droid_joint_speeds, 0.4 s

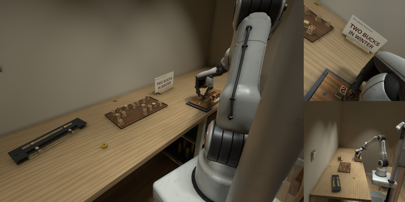R joints 57 16 106 31 59 -110, 468 -382 852, 2 1 -100, 99 14 2, 5, tips 21 47 177, 23 83 178, 10 64 89, -15 61 79, -32 59 72. Torso joints 376. Base. Camera -101 355 1264, 75 -48 -46, -54 -84 -2

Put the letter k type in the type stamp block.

[0.00, 0.03, 0.01, 0.04, -0.04, -0.03, 1.00, -0.001, 0.002, -0.002, -0.001, -0.002, -0.001, 0.000, -0.001, 0.006, 0.001, -0.004, 0.007, 0.000, 0.000, 0.003, 0.000, 0.000, 0.000, 0.000]
